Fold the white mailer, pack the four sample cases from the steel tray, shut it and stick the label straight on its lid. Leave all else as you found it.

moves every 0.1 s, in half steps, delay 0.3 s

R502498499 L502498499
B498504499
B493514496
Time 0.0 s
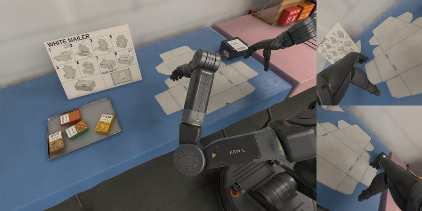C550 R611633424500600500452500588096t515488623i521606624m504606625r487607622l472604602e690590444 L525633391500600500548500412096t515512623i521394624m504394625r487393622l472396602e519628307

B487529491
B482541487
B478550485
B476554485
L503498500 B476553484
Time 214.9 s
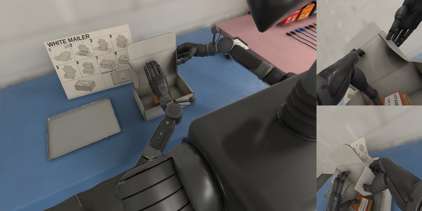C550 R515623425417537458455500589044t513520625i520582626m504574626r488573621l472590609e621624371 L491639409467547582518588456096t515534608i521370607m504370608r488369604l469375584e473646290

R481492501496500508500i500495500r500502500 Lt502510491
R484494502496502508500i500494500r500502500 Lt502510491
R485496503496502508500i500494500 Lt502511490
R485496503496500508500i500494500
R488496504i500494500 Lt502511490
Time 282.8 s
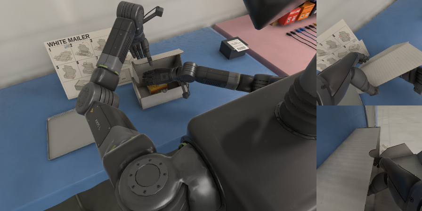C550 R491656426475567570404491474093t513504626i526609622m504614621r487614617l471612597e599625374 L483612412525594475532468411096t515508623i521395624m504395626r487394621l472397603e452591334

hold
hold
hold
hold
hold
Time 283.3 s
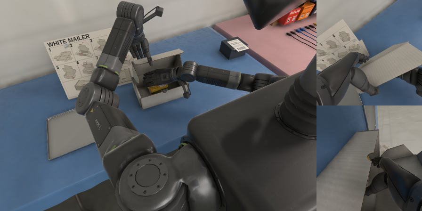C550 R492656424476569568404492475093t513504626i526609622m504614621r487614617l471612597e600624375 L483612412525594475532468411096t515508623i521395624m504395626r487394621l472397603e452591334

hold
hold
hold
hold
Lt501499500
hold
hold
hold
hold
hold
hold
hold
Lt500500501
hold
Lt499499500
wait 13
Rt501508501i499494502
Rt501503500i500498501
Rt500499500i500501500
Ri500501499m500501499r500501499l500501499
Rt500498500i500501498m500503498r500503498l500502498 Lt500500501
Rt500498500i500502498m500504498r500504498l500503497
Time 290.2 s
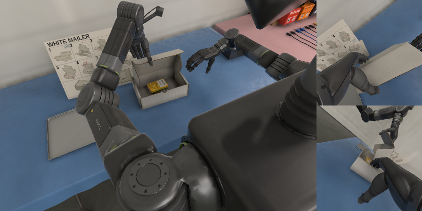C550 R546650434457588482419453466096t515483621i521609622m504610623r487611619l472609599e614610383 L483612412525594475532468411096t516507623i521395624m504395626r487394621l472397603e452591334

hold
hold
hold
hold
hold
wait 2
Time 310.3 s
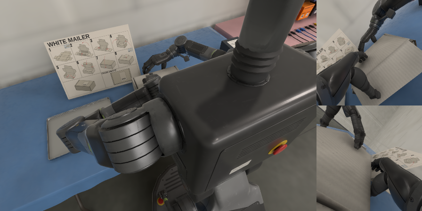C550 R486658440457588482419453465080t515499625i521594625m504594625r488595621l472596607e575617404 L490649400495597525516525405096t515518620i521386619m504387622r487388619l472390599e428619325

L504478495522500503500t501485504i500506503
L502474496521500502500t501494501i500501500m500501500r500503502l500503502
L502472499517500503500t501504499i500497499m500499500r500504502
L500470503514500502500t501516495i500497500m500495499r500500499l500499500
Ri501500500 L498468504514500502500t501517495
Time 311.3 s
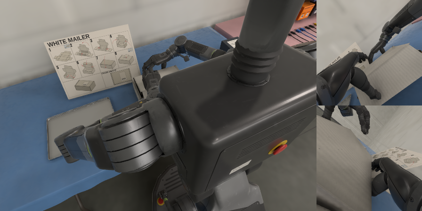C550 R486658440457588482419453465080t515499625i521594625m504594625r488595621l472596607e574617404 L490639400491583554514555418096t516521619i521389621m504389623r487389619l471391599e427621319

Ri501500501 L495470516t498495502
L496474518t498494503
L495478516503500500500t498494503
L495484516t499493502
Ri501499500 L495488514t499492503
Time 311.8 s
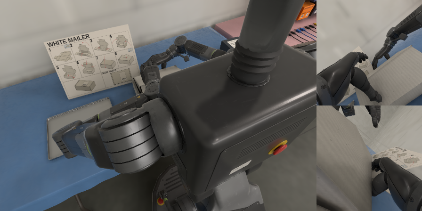C550 R486658440457588482419453466080t515499625i521594625m504594625r488595621l472596607e574617404 L489631404490581558514559421096t516524617i521389621m504389623r487388619l471391599e426618322

L497492510t499492502
L500496503t500493502
hold
Lt500495502
Ri501499499
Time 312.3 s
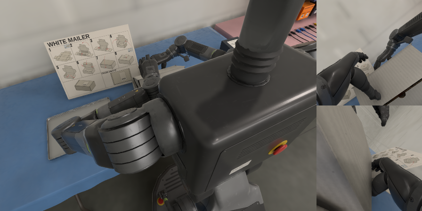C550 R485658440457588482419453466080t515499625i521595626m504594625r488595621l472596607e574617404 L488628407490580559514560421096t515520619i521389621m504389623r487388619l471391599e425617324

L500500500
L501502504t501497501
L499506508498498501500
L499508508497498500500
L499510508497498500500
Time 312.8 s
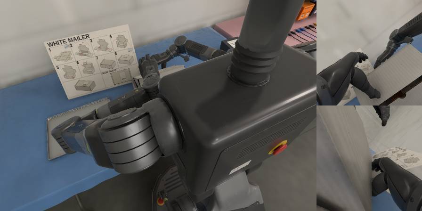C550 R486658440457588482419453466079t515499625i521593625m504594625r488595621l472596607e574617404 L487628408490580559514560421096t514517620i521389621m504389623r487388619l471391599e425617324

Ri501501501 L500512507497500500500
L499516506497500500500t502497501
L499518506497500500500e498498501
L500518503494500499500
Ri502500500 L501516502
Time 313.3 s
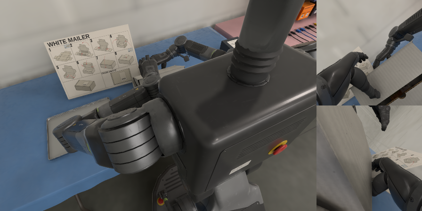C550 R486658440457588482419453466080t515499625i521594625m504594625r488595621l472596607e574617404 L487630410490582556514557419096t514517620i521389621m504389623r487388619l471391599e426617325

L503518500497500500500t502498501
L502518499497500500500
L502516499497500500500
L503516498497500500500
L505514496
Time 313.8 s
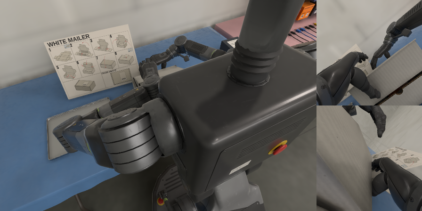C550 R485658440457588482419453466080t515499625i521595626m504594625r488595621l472596607e574617404 L487635410490585552515553417096t515517620i521389621m504389623r487388619l471391599e426617325

L503510498
L502504499500500500500t501496501
L502500499
hold
hold
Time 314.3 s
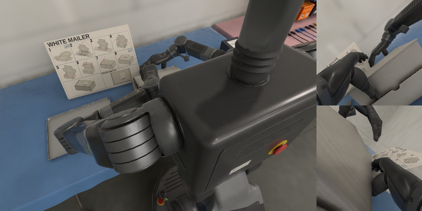C550 R485658440457588482419453466080t515499625i521595626m504594625r488595621l472596607e575617404 L487638410491586551515552416096t515518620i521389621m504389623r487388619l471391599e427618324

L504494489497500500500t500499501i500503502m500503502r500503502l500506504
L507490480493500498500t500501500i500505503m500505503r500505503
Ri501499499 L511490474485498496500i500506503m500506502r500505502
L514494475475498496500t500496501i500503501m500501500r500504501e503486525
L515494477469500495500t500485504i500507502m500503500
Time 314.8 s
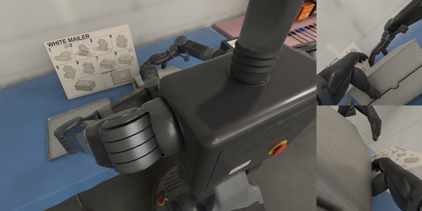C550 R485658440457588482419453466080t515499625i522595626m504594625r488595621l472596607e575617404 L487638408491587549515550414096t516517621i521390622m504390624r487390620l471394601e427618324

Ri499501500 L513498478468500497500t500495502i500501500
L513502478469500495500
L513504481474500495500t500503500
L510508487476500495500t500495501i501500500m500503501
L508510491478500497500t500482503i500506502m500506501
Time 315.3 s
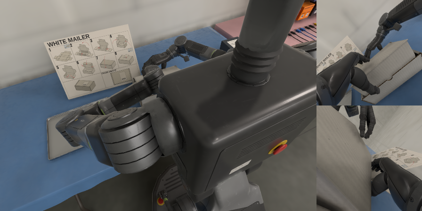C550 R486658440457588482419453465080t515499625i521594625m504594625r488595621l472596607e574617404 L491638402495596527517528405096t516509623i521401626m504395625r487395622l472397603e428615330

L506512491479500498500t500498501i500496499m500501500r500501500
L504510492479502498500t500506499i500494498m500497499
L504512492478502497500i500493498
L504512495479500495500t500505499i501495499
L502512496483500497500m500499500
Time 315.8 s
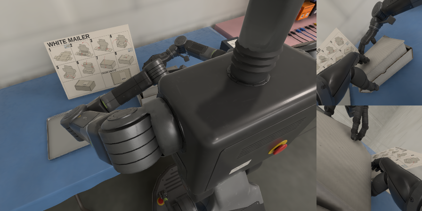C550 R486658440457588482419453465080t515499625i521594625m504594625r488595621l472596607e575617404 L493640398498600507518507402089t515503625i521399626m504399626r487395622l472397603e430615334

L500512497486500498500i501500500
L500512497489500498500i500501501m500500501
L500512497492500499500
L500506497494500499500
Lm500502501
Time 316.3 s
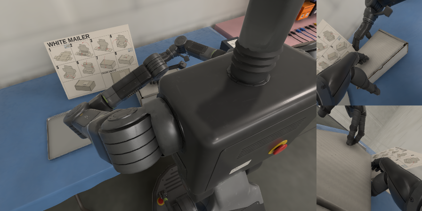C550 R486658440457588482419453465080t515499625i521594625m504594625r488595621l472596607e575617404 L493644397501600491518491402096t515511624i522394624m504394625r487396622l472397603e432615336

Lm500503501
hold
R500494500t500501500i500495501m500497500r500497500l500498501 L500500497t500495501i500501500m500504500r500503500l501502501
R498482507t500507500i500489501m500491500r500491500l500493502 L500490497t500489501i500507500m500509500r500508500l501506503e498490507
R495464514t500511500i500487500m500488500r500487500l500489502 L499474498499502498500t500486501i500509500m500512500r500512500l501509504
R496422511t500510500i500489500m500488500r500487500l500490501 L490456507502512499500t500489500i500508499m500512500r500512500
R505390504500502500500t500510500i500489500m500488500r500488500l500489500 L482448513502526499500t500490499i500509499m500512500r500512500l500507503
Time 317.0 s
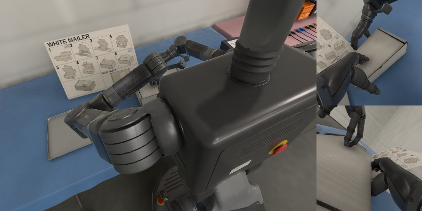C550 R486658440457588482419453465079t515499625i521593625m504594625r488594621l472596607e574617404 L493645397502599488517488402096t515510624i521398626m504394625r487396622l472397603e433615337

R542402504501512504500t500509500i500489500m500488500r500488500l500488500 L471460521503544498500t499489500i500511500m500512500r500512500l500509502
R585440504504524509500t500509500i500495500m500495500r500495500l500494500 L463478527505554496500t499487500i500512500m500512500r500512500l500513502
R621476505505534514500t500509500i500496500m500495500r500496500l500495500e653538464 L459488532505560494500t500488500i500512500m500512500r500512500l500514501
R638492505505540516500t500507499i500494499r500498500e660534444 L459488532505562494500t500491500i500512500m500512500r500511500l500512500
R645502508505542516500t500501500i500498500m500498500r500498500e653526427 L458488534506560495500t501500500i500502500m500501500r500504500l500505500
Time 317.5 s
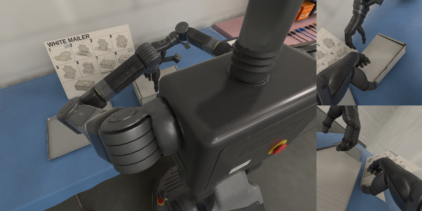C550 R487639443455588484418452468046t515514625i521574626m504575625r488575621l472578609e581613407 L490636399501599489500489401063t515491624i521414625m504413625r487415622l473410609e428608337

R645502508505542516500t500503500i500498500m500499500e640516417 L457488532506560495500t501489498i500507499m500503499r500504500l500505500
R642502507505540516500t500501500i500502500 L457488532506560495500t500498500i500504500m500504500
R642502507505540516500t500501500 L457488532506560495500t500497500m500505500
R640502508506542515500 L458490531506562495500m500504501
R640504508505542514500 L461490529505558496500t500489498i500505499m500502500
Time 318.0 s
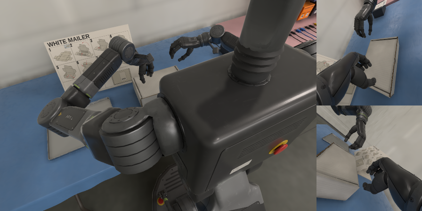C550 R521636447442581506418443494033t515522625i521569625m504570625r488571621l472573609e620620393 L479633408500600493448494415039t515479624i521426625m504424625r487428622l473425609e420602331

R640504508505542514500 L476492518503536498500t500499500i500500499
R643504509506542515500e540510396 L489496506502514499500i500499500
R640504508506542515500e521518400 L498498497
R642504510506542515500e506526406
R642504510506544515500e491530414
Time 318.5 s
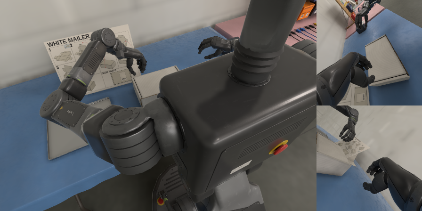C550 R557636451439572532430432519032t515523625i521570625m504570625r488571621l472573609e644620367 L469631416502600497414500449023t515470623i521434625m504431625r487430622l473428610e422599336

R642504510505544514500 Lt500501500
R640504508505544514500
R639506509503542515500e473528453
R638506508505542516500e475524466
R630504508505540514500e476522478
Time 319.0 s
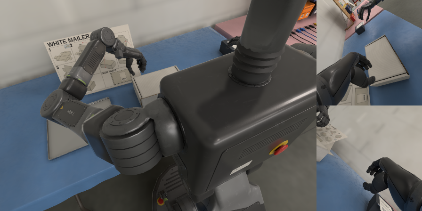C550 R593636455446561557451421538032t515523625i521570625m504570625r488571621l472573609e645626344 L469631416502600497414500449029t515475624i521431625m504431625r487430622l473428610e422599336

R582504504503528508500e482516489
R531502502e492506496
hold
hold
R499500498500500500500
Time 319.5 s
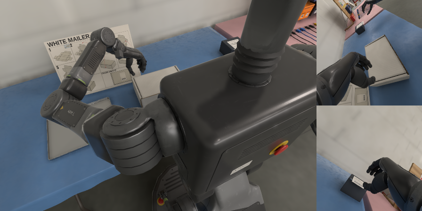C550 R626636458460553575475415547032t515523625i521570625m504570625r488571621l472573609e640632336 L469631416501600497414500449030t515476624i521431625m504431625r487430622l473428610e422599336

hold
L497500500
hold
L497500500
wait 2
R498498501 L498498501
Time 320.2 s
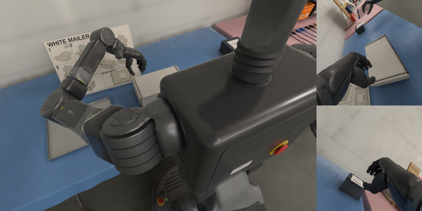C550 R626636458461553576476415547032t515523625i521570625m504570625r488571621l472573609e639632336 L469631416501600497414500449030t515476624i521431625m504431625r487430622l473428610e422599336

R496498505 L496498505 B498500500
R494498509 L494498509 B495500500
R492496513 L492498513 B492500500
R492496516 L492498516 B489500500
R490496520 L490498520 B487500500
R488496521 L488498521 B486500500
R485496523 L486498525 B485500500
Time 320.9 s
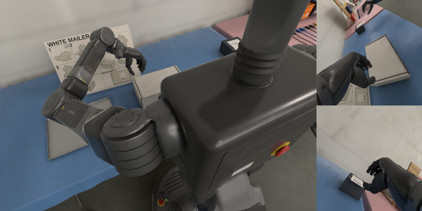C550 R626637459461553575476415547032t515523625i521570625m504570625r488571621l472573609e640633337 L469631416502600497414500449030t515476624i521431625m504431625r487430622l473428610e424598336

R486496528 L486498528 B485500500
R487498527 L487498527 B485500500
R489498526e501496524 L489498526 B485500500
R488498524 L488498524 B486500500
R488498521 L488498521 B487500500
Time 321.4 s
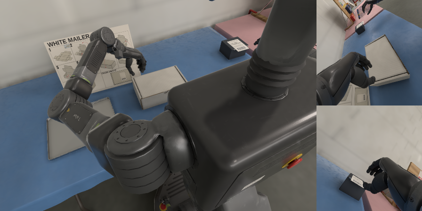C550 R626637458461553575476415547032t515523625i521570625m504570625r488571621l472573609e642633336 L469631416502600497414500449030t515476624i521431625m504431625r487430622l473428610e430597334

R490496517 L490500517 B489500500
R492496513 L492500513 B492500500
R494496509 L493498510 B494500500
hold
hold
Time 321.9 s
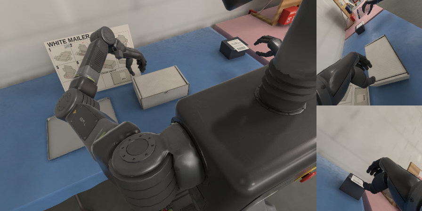C550 R626637458461553575476415547032t515523625i521570625m504570625r488571621l472573609e644633335 L469631416502600497414500449030t515476624i521431625m504431625r487430622l473428610e436595333

R497498500
hold
hold
hold
R492522516t500504500i500498500m500497500r500497500l500496500
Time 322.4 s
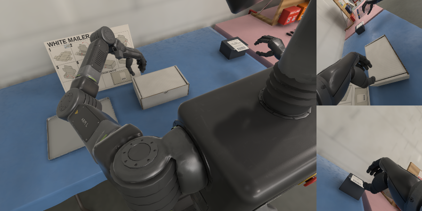C550 R626637458461553575476415547032t515523625i521570625m504570625r488571621l472573609e644633335 L469631416502600497414500449030t515476624i521431625m504431625r487430622l473428610e438594332

R482548536t500505500i500496500m500495500r500495500l500495500
R477564547t500505500m500495500l501495500
R477558547i500496500r500496500
R479538543t500506499i500498500r500498500
R483516537t500501500
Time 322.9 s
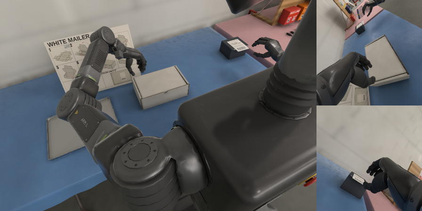C550 R625642462461553575476415547027t515526625i521568625m504568625r488568621l472570609e640635340 L469631416501600497414500449030t515476624i521431625m504431625r487430622l473428610e438594332

R488504534t500504499i500499500m500499500
R489500533t500498500m499500500
R488498531m499500500e492486536
R490496527m500501500e495486531
R493496515
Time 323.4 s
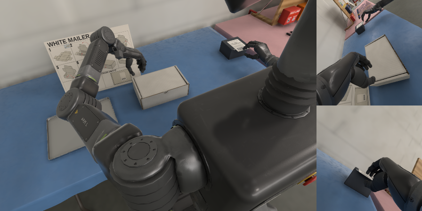C550 R620651473461553576476415547019t515531624i521565625m504564625r488565621l473567609e630636353 L469631416501600497414500449030t515476624i521431625m504431625r487430622l473428610e438594332

Rm501500500
hold
hold
hold
hold
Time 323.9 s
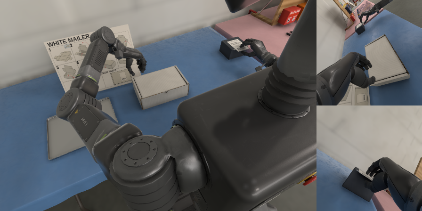C550 R618651479461553575476415547020t515529624i521564625m504565625r488565621l473567609e629634358 L469631416502600497414500449030t515476624i521431625m504431625r487430622l473428610e438594332

hold
R498496497
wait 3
Rt502516499i500491499m500489497
hold
Rt501513498i500490498m500490496
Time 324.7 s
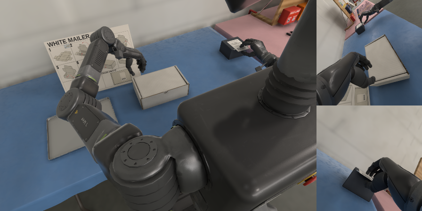C550 R618651479461553575476415547020t515529624i521564625m504565625r488565621l473567609e629634358 L469631416502600497414500449030t515476624i521431625m504431625r487430622l473428610e438594332

Ri500490497m500490496
Rt500508497i500488495m500489495
Rt501511495i499487494
Rt501516494i499487494m501489494
Rt502520492i498487494m501488493
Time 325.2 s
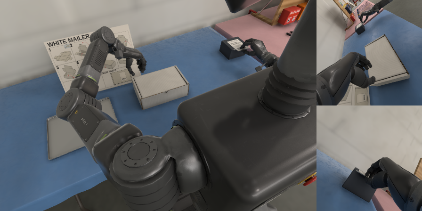C550 R618651479461553576476415547000t516540624i521555624m504555623r488565621l473567609e629634358 L469631416502600497414500449030t515476624i521431625m504431625r487430622l473428609e438594332

Rt502524490
hold
hold
hold
R502496499i500490496m503490495
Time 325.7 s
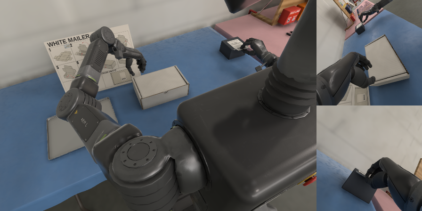C550 R617650479461552576476415546000t515542623i520553623m501554622r487565621l473567609e629634358 L469631416502600497414500449030t515476624i521431625m504431625r487430622l473428610e438594332

R500488500i500489495m503489494
R500482500i500488494m503489493
R500476500m503488493
R498468501i499487494m503489493
R498462504m503489492
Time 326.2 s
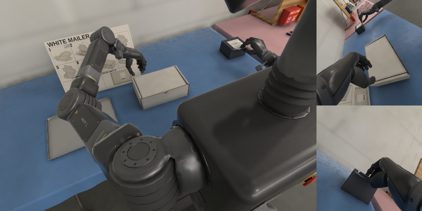C550 R617649479461553576476415547000t516543623i521553624m502553622r487565621l473567609e629634358 L469631416502600497414500449030t515476624i521431625m504431625r487430622l473428610e438594332

R498458507
R494454509
R493450510
R496444508
R496440505e529476506
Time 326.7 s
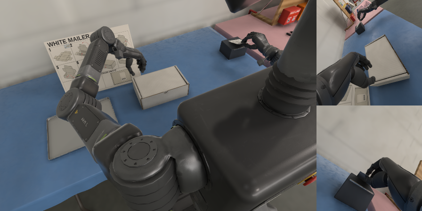C550 R617641481461553575476415547000t517543623i521554624m502550620r487565621l473567609e632632358 L469631416501600497414500449030t515476624i521431625m504431625r487430622l473428609e438594332

R500438500e536474501
R506436481e547474483
R508438460
R484448447
R452466446
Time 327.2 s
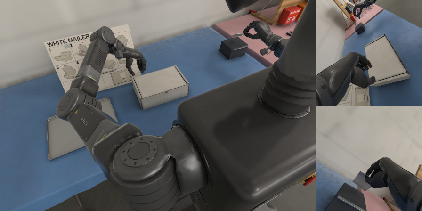C550 R617627482461553575476415547000t517543623i521554624m502550620r487565621l473567609e639627359 L469631416502600497414500449030t515476624i521431625m504431625r487430622l473428610e438594332

R422484445
R405494446
R397498444
R398498446e534456499
R397498444e528454514
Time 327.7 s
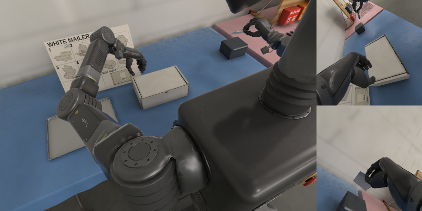C550 R606618469462553576476415547000t517543623i521554624m502550620r487565621l473567609e651622349 L469631416502600497414500449030t515476624i521431625m504431625r487430622l473428610e438594332

R400500445e515466524
R398500446e501482529
R398500446500502500500e485500531
R398498446e471518529
R397500444e460536527
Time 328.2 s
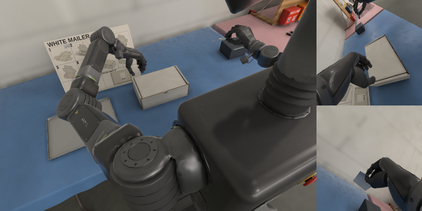C550 R580619455462553576476415547000t517543623i521554624m503550620r487565621l473567609e658612350 L469631416501600497414500449030t515476624i521431625m504431625r487430622l473428610e438594332

R397500444e448548524
R400500445500500500500e438556521
R400498445e430558517
R400500445e421560514
R398496446502500499500
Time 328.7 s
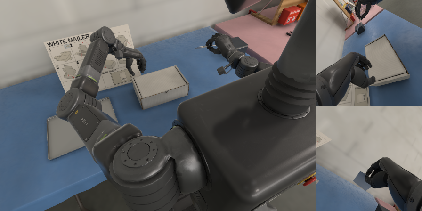C550 R554619441463553576477415548000t517543623i521554624m503550620r487565621l473567609e650618357 L469631416501600497414500449030t515476624i521431625m504431625r487430622l473428610e438594332

R397498444
R400500445500500500500
R400500445
R398500446500502500500
R398500446
